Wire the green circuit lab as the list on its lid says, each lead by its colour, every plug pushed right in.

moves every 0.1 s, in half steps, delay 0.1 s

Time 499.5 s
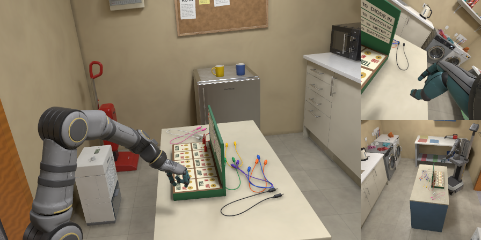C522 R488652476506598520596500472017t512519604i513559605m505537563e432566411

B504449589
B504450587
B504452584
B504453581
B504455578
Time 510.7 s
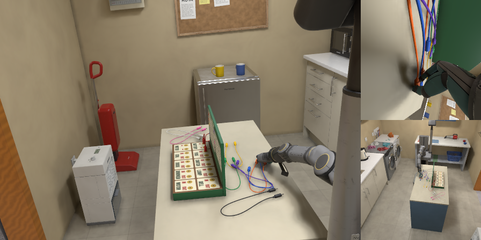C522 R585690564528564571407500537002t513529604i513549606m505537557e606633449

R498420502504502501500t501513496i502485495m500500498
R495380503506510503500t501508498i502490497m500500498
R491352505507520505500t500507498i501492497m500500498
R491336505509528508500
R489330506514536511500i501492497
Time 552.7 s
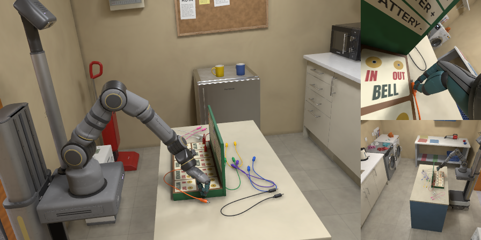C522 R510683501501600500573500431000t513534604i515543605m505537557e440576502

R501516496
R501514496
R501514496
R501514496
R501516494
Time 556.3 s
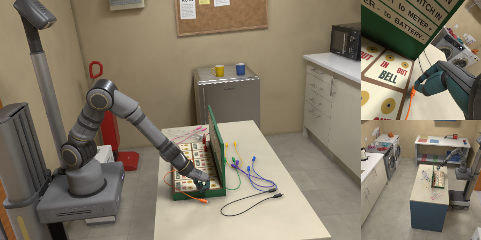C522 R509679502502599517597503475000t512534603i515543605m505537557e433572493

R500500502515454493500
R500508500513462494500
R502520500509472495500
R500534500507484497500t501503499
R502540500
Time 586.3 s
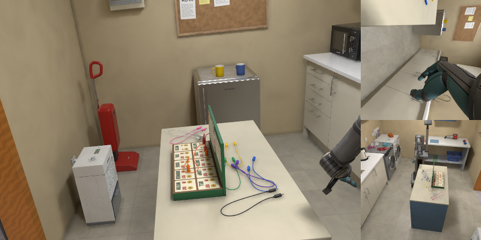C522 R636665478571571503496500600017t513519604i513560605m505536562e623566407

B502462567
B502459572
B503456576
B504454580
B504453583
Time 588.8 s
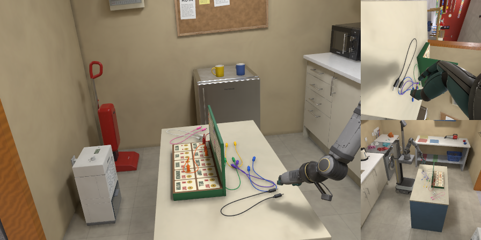C522 R583665481513571569402500519017t513519604i513560605m505536562e649566451

B500487522
B500491514
B500496507
B501494502
B502483500
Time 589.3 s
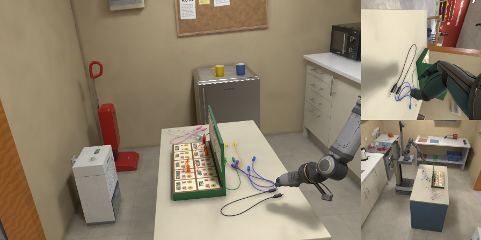C522 R581665479508571570401500512017t513519604i513560605m505536562e648566454

B505467499
B507454499
R497502506500500500500 B509444500
R498500502 B509440500
B509441500
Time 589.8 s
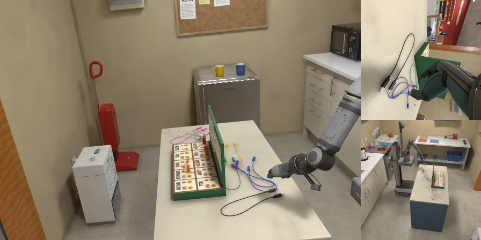C522 R577665496508571570401500512017t513519604i513560605m505536562e645566472

B508448499
B506459500
B504473500
hold
hold
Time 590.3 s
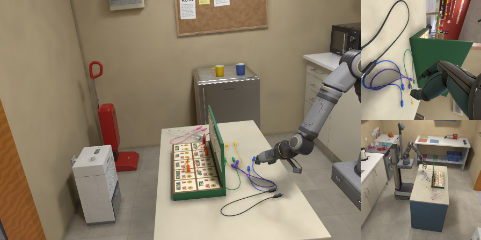C522 R573665521508571570401500512017t513519604i513560605m505536562e640566495

hold
hold
hold
hold
R500500500
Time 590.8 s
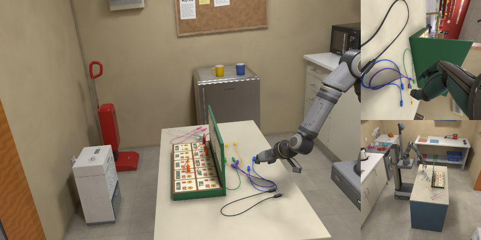C522 R573665520508571570401500512017t513519604i513560605m505536562e640566496

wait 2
R497502518500502502500
R493506541501502504500
R488512583503506509500
R483516621504508515500
R480520653505510519500
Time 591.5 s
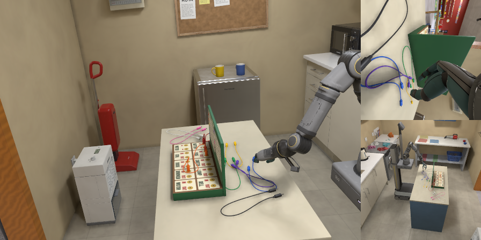C522 R572666525508570571401498513017t513519604i513560605m505536562e639567497

R479522669506510521500
R480524677508504522500e468542580
R479526679509498520500e473546589
R477526679508490514500e482550592
R476526676505486505500e488554591
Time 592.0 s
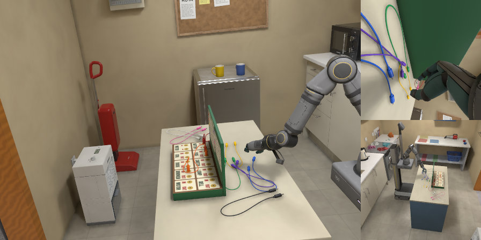C522 R568670556503568573403485518017t513519604i513560605m505536562e633573510

R474524676503484496500e495558588
R474524676500486490500
R474522676497492483500
R474522674494498479500
R472520666492502478500
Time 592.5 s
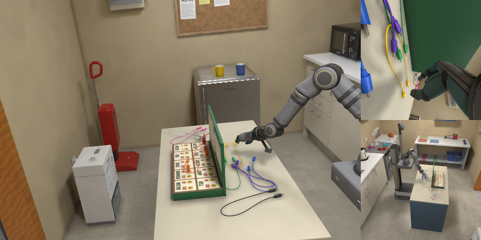C522 R563675590498567574401486510017t513519604i513560605m505536562e631584526

R474518652491504480500
R478514616494504485500
R483508576
R489502543499502496500
R492500521
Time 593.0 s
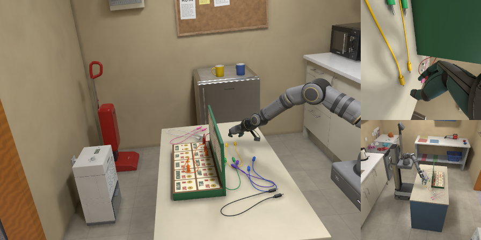C522 R560678616507570571401499512017t513519604i513560605m505536562e625600534

R496500510
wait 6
R498500498
hold
hold
hold
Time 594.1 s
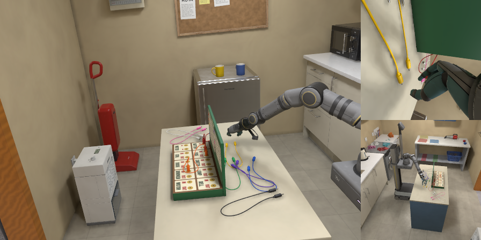C522 R558679620509571570401500513017t513519604i513560605m505536562e624603535

R502532490500494498500
R503562482500490498500
R503574482
R500562488500494500500
R499538494
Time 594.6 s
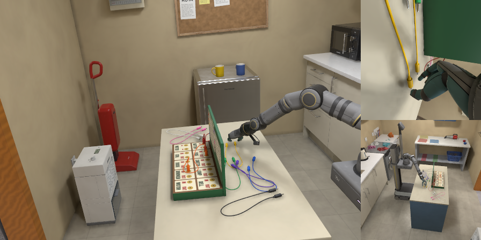C522 R559687618507570571400501509017t513519604i513560605m505536562e626606537

hold
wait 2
R500500500t501502500i500498500
Rt501504500i500496500
hold
Rt500504500i500496500
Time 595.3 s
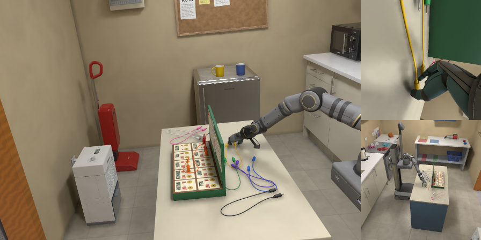C522 R558690617506570571400500508015t512520604i512559605m505536562e626609538

Rt500504500i500495500
Rt500504500
Rt501504500i501495500
Rt501504500i501494500
Rt501504500i501494500
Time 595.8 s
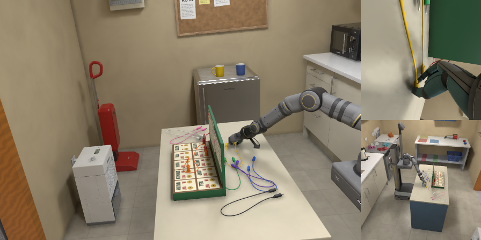C522 R558690617506571571400500508008t512525604i513554606m505536562e626609538

Rt500504500i501494500
Rt500504500i501493499
Rt500503499i501494498
Rt501509497i502488496m500500498
Rt502515494i503483493m500500497
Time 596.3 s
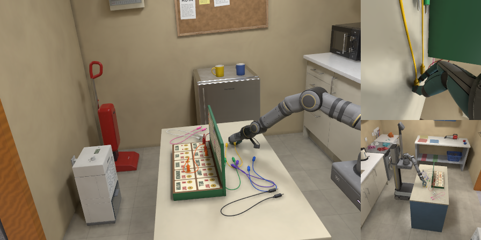C522 R558690617506570571400500508003t513528605i513550606m505536562e626609538

Rt502516494i503483493
Ri503482493m500500497
R500500500m500500497
R502486500500500500500
R500464500502500502500m500500497
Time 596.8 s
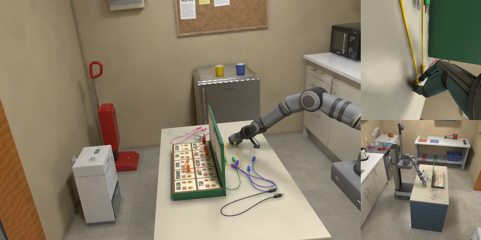C522 R558690617506571571400500508001t513529604i513549606m506537558e626609539

R498422500504504511500t501513495i503485494
R494384499507510519500t501509498i502490497m500500497
R492356499507518528500t500507498i501492497e516414464
R489340496508524534500t501508498m500501498e512414455
R486332498509528540500e507420446
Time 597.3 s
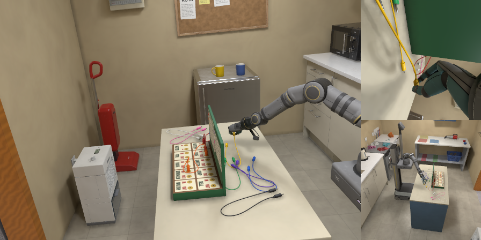C522 R558672618503569573401490513002t513528605i513549606m506537554e628599536

R485330495511532544500e502428440
R484330497514534549500
R484330497516538551500
R484330497519538552500
R485330495522538550500
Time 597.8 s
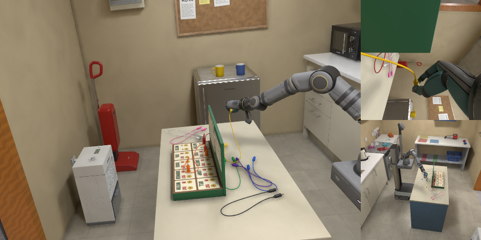C522 R554640617499563578414459531003t513528605i513549605m506538553e628586525

R485330495526538551500t501510497i501491497
R485332495530538550500t502512496i502489496
R483334495537536547500t502514496i502487496
R483334495543532544500t502515495i503486495
R483336495550528539500t502516494i503484494
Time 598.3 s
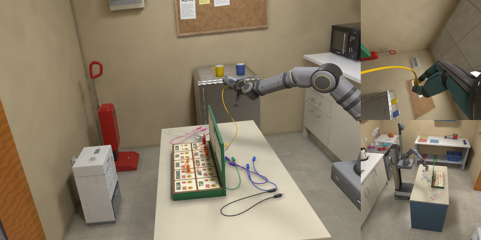C522 R551606617501546589442428538002t513529604i513549606m506538553e626582516

R483338493555522536500t502517494i503483493
R483340483562514531500t502516494
R485346467564506527500
R491368434559496522500
R497398398548486514500
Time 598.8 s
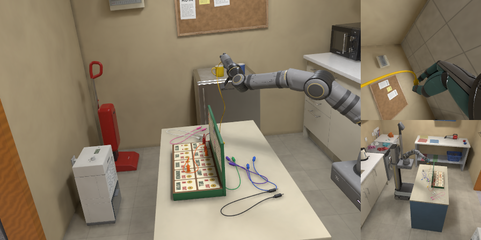C522 R549577615505516599463409517002t513529604i515549606m506538553e620588516

R505434367537476508500
R510464347526468504500e563412428
R516484338518462503500
R517496332510458504500
R517500328503452505500
